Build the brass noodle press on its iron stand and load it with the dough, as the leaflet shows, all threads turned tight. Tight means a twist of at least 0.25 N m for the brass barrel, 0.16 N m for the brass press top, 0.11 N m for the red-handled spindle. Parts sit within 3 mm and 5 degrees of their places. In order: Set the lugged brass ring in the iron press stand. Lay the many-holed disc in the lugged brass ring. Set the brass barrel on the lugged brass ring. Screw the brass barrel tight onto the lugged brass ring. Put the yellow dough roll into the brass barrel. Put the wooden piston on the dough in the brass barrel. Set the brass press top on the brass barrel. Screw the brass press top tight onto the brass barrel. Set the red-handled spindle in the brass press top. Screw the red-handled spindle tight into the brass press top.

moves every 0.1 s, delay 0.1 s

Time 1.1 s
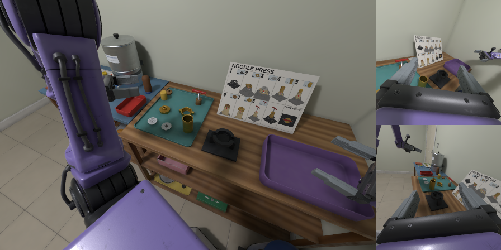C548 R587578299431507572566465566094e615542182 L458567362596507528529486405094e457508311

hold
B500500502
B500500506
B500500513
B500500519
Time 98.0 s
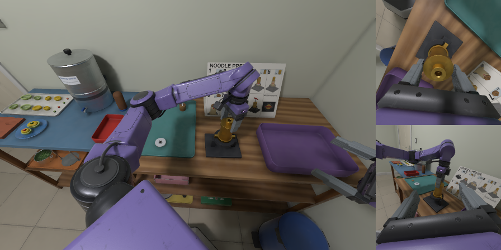C548 R587578299431507572566465566094e615542182 L544611355500600500463500593066e464581350

L500501500500547500500
L500501500500566500500
L500501500500575500500e495491501
L500501500500577500500
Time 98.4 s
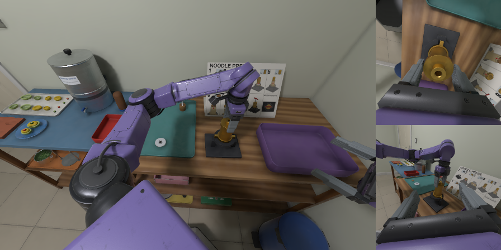C548 R587578299431507572566465566094e615542183 L544611355500600500508500600066e463579350

L500501500500579500500
L500501500500579500500
L500501500500579500500
L499501500501579500500
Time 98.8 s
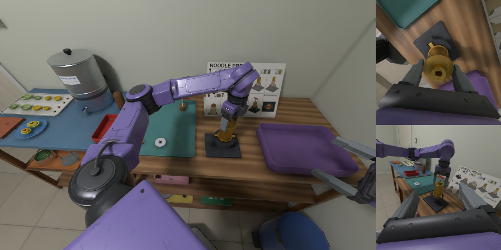C548 R587578299431507572566465566094e615542182 L544611355500600500579500561066e462575350

L499501500501579499500
L499501500500579499500
L499501500500579499500
L499501500500579499500e496492500
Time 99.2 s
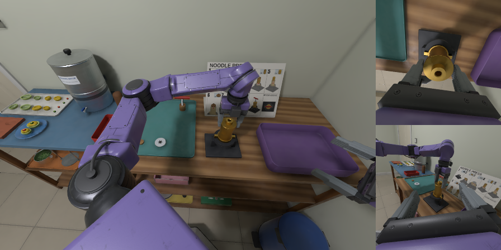C548 R587578299431507572566465566094e615542182 L544611354500600500598500482066e461571350

L499501500500579499500
L499501500500579499500
L499501500500579499500
L499501501500579499500
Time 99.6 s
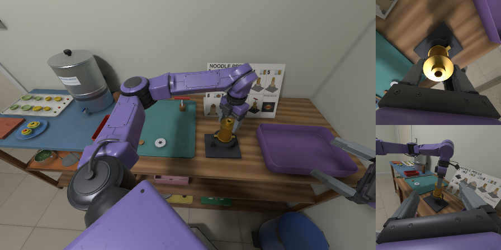C548 R587579299431507572566465566094e615543183 L543612354501600500552499415066e460568350

L499501501500579500500
L499500501500579500500e501493499
L499500501500579500500
L499500501500579500500
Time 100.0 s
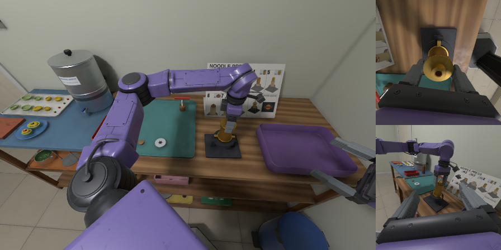C548 R587579299431507572566465566094e615543183 L543612355501600499471500404066e459565350

L499500501500579500500
L500500501501579500500
L500500501501579500500
L500500501501579500500
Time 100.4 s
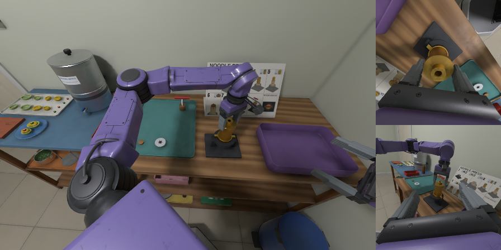C548 R587578299431507572566465566094e615542182 L544612355500600499409500458066e460561349

L500500501501576500500
L500500501500556499500e500496499
L500499501500533499500
hold
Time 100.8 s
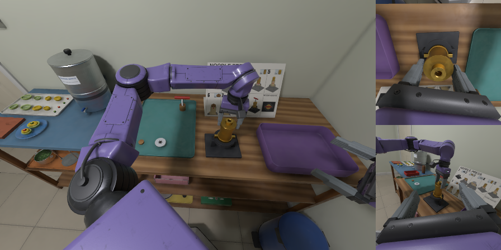C548 R587578299431507572566465566094e615542183 L544612355500600499404500529066e460558349

hold
L500499501500502500500
hold
hold
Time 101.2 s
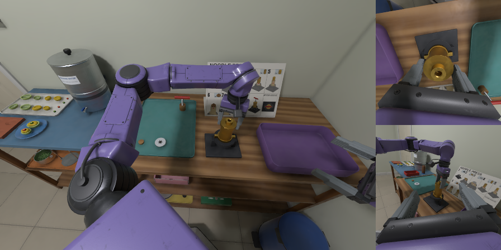C548 R587578299431507572566465566094e615542182 L544611355500600499407500537066e460558349

hold
L500500501500476500510
L499500501500451500500
L499500500500431500500
L499500500500423500500e498511502
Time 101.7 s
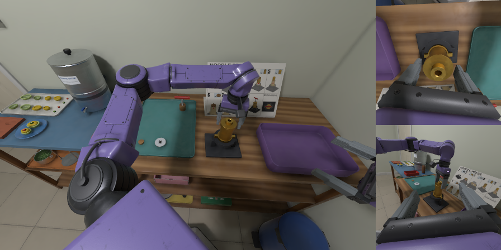C548 R587578299431507572566465566094e615542182 L544611355500600499402500520076e460558349

L500500499500420500500
L500500500500419500500
L499500500500418500500
L499500500500418500500
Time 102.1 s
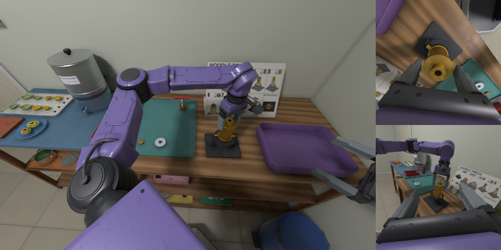C548 R587578299431507572566465566094e615542182 L544611355500600499419500441076e460561349

L499500499500418500500e501513502
L500500499500418500500
L500501499499418500500
L500501500499418500500
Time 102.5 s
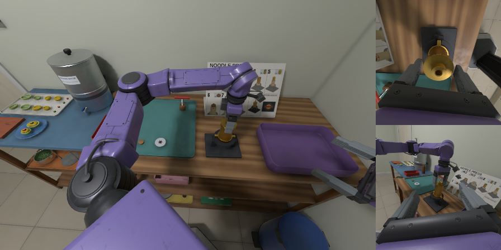C548 R587578299431507572566465566094e615542182 L543612355501600500493500400076e459565350

L500500500499418500500
L500500499500418500500
L500500499500418501500
Re499500500 L501500499500419501500e504513500
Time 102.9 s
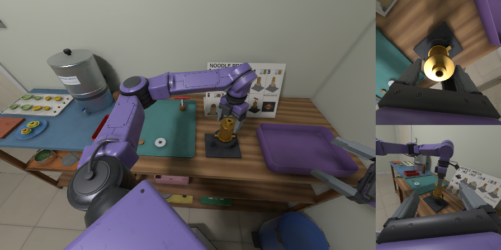C548 R587578299431507572566465566094e615542182 L543612355501600500572499430076e460568350

L501500500499419500500
L501500500500418500500
L500499500500418500500
L500500500500418501500
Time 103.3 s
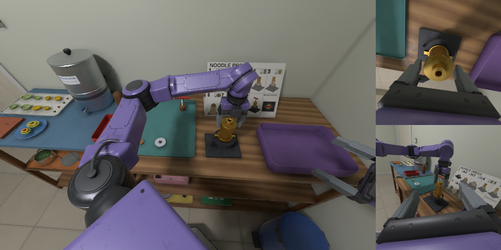C548 R587578299431507572566465566094e614542182 L544611354501600500600499509076e461572350

L500500500499418500500
L501500500499422500492e505517499
L500500500499442500500
L500500500500469500500
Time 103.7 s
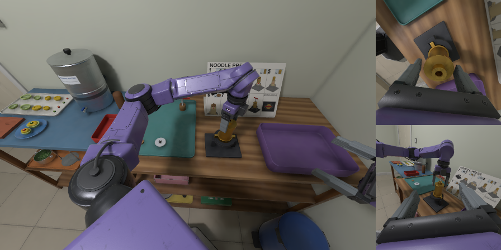C548 R587578299431507572566465566094e614542182 L544611354501600500557499582075e462576350

L500500500500508500492
L500500500501542500500
L500500500501565500500
L499500500501576500500
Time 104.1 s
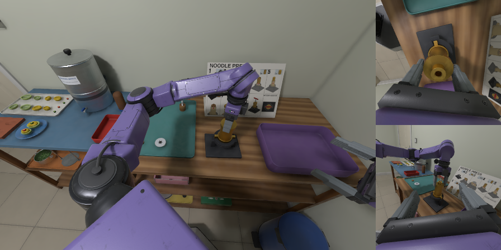C548 R587578299431507572566465566094e615542182 L544612354500600500541500591066e462577350

L499500500501580500492
L499500500501581500500
L499500500501582499500e496490500
L499500500500582499500
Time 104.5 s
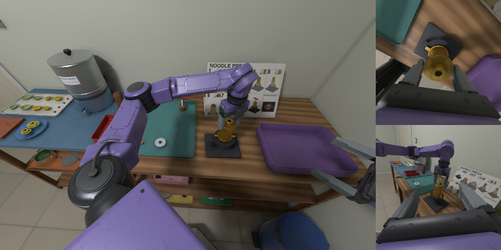C548 R587578299431507572566465566094e614542183 L544612354500600500593500536066e461572350

L499500500500582499500
L499500500500582499500
L499500500500581499500
L499500500500582499500
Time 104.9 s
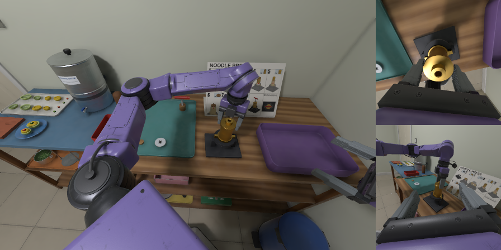C548 R587578299431507572566465566094e614542182 L544612354501600500582499442066e460569350

L499500500500582499500
L499500500500582500500e499491499
L499500500500582500500
L499500500500582500500
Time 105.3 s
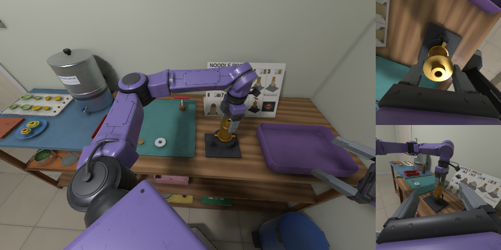C548 R587578299431507572566465566094e614542182 L543612354501600500509499400066e459565350

L499500501500582500500
L499500501500582500500
L499500501500581500500e502493499
L500500501500581500500
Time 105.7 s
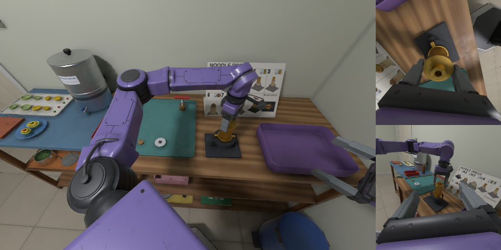C548 R587578299431507572566465566094e614542183 L543612355501600499429500429066e459561349

L500500501500582500500
L500500501500578500500
L500500501501558500500
L500500501501534500500
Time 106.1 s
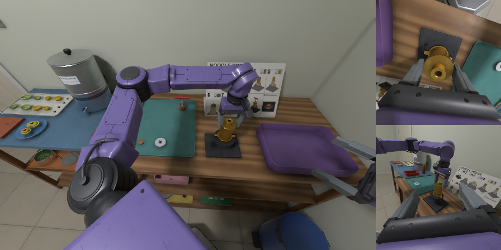C548 R587578299431507572566465566094e614542183 L544612355500600499400500507066e460559349

hold
hold
hold
hold
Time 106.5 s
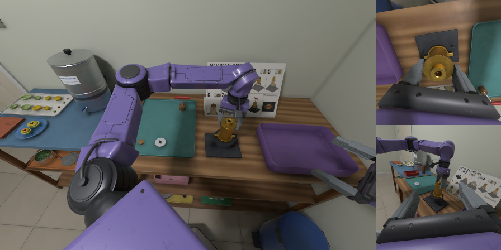C548 R587578299431507572566465566094e614542183 L544612355500600499407500536066e460558349

L499499501500476500510
L499499501500452500500
L499500501500431500500e499510502
L500500500500423500500
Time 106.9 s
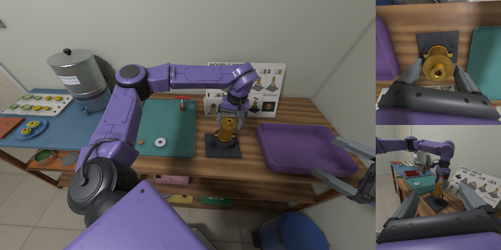C548 R587578299431507572566465566094e614542182 L544612355500600499402500519076e460558349

L500500499500420500500
L500500500500419500500
L499500500500418500500
L499500500500418500500e499513502
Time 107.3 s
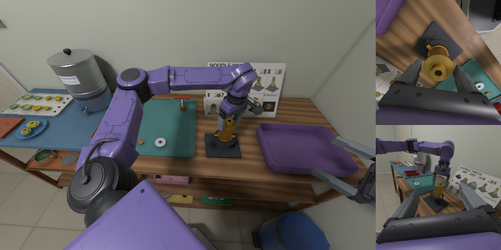C548 R587578299431507572566465566094e614542182 L544612355500600499419500441076e460561349

L499500499500418500500
L500500499499418500500
L500500499499418500500
L500500500500418500500
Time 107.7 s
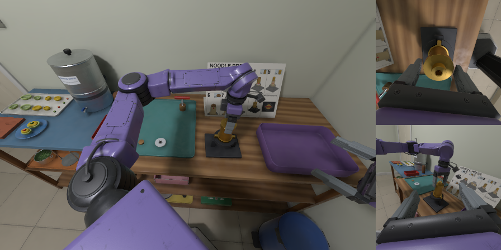C548 R587578299431507572566465566094e615542183 L543612354501600499493499400076e459565350

L500500500500418500500
L500500499500418500500
L501500499500418500500e504514501
L500500499499419500500
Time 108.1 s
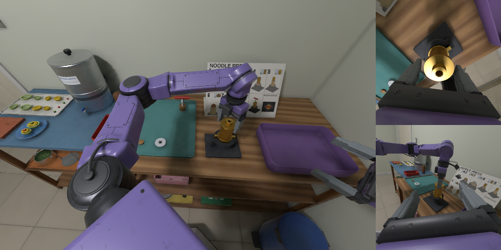C548 R587578299431507572566465566094e615542183 L543612354501600500572499430076e459568350

L501500500499419500500
L500500500499419500500
L500500500499418501500
L500500500499418501500
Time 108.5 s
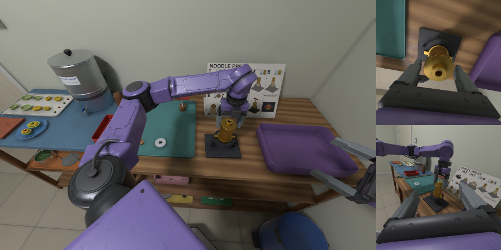C548 R587579299431507572566465566094e615542183 L544613354501600500600499509076e460573350

L500500500500418501500
L501500500500422501492
L500500500500442500500
L500500500500469500492
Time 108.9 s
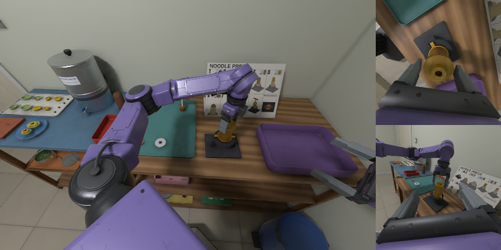C548 R587579299431507572566465566094e615542183 L544613354500600500557500582069e462576350

L500500500500508500500e500503500
L500500500500541500492
L500500500500565500500
L499500500500576500500
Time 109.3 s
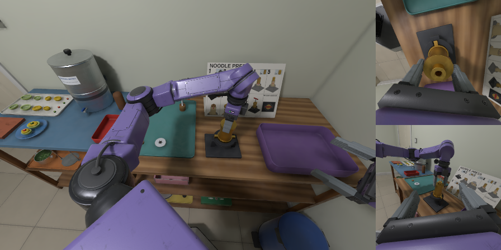C548 R587578299431507572566465566094e615542183 L544612354500600500548500588066e462577350

L499500500501580500500
L499500500501581499500
L499500500501581499500
L499500500500582499500
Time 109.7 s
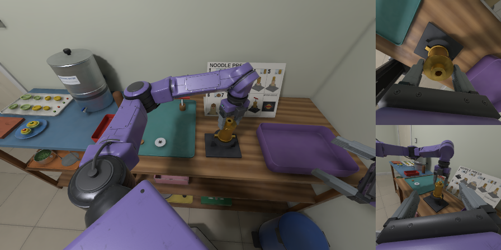C548 R587578299431507572566465566094e614542182 L544612354500600500597500525066e461572350

L499500500500582499500e498491500
Re500500499 L499500500500582499500
L499500500500582499500
L499500500500582499500
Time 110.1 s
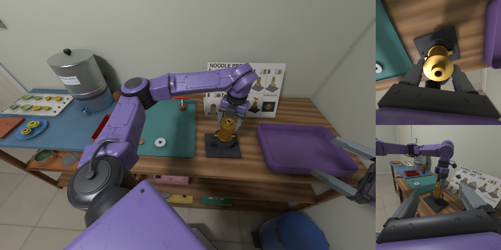C548 R587578299431507572566465566094e614542183 L543612354501600500582499442066e460569350

L499500500500582499500
L499500500500582500500
L500500500500582500500
L500500500500582500500
